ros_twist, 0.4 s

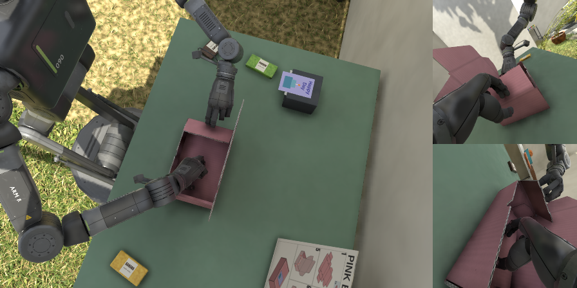R 433 -127 19, 35 2 -94, 6 100 5, 58, tips 14 11 124, 24 83 125, 7 84 125, -9 40 66, -21 39 60. L 431 53 97, 1 -47 -88, -11 88 -47, 26, tips 15 -25 125, 23 -65 124, 6 -68 125, -10 -40 66, -22 -39 60. Base. Camera 544 -383 1153, -7 32 -94, 96 29 3

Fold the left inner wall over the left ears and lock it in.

right_twist: {linear: {x: 0.000, y: 0.000, z: 0.000}, angular: {x: 0.00, y: 0.00, z: 0.00}}
right_gripper: {position: 0.071}
right_thumb: {thumb_x: 0.003, thumb_y: -0.003, thumb_z: 0.000}
right_index: {index_x: 0.000, index_y: 0.000, index_z: 0.000}
right_middle: {middle_x: 0.000, middle_y: 0.000, middle_z: 0.000}
right_ring: {ring_x: 0.000, ring_y: 0.000, ring_z: 0.000}
right_little: {little_x: 0.000, little_y: 0.000, little_z: 0.000}
left_twist: {linear: {x: 0.010, y: -0.051, z: -0.039}, angular: {x: 0.20, y: -0.06, z: 0.00}}
left_gripper: {position: 0.030}
left_thumb: {thumb_x: 0.000, thumb_y: 0.000, thumb_z: 0.000}
left_index: {index_x: 0.002, index_y: -0.004, index_z: 0.000}
left_middle: {middle_x: 0.002, middle_y: 0.000, middle_z: 0.001}
left_ring: {ring_x: 0.000, ring_y: 0.000, ring_z: 0.000}
left_little: {little_x: 0.000, little_y: 0.000, little_z: 0.000}
cmd_vel: {linear: {x: 0.000, y: 0.000}, angular: {z: 0.000}}
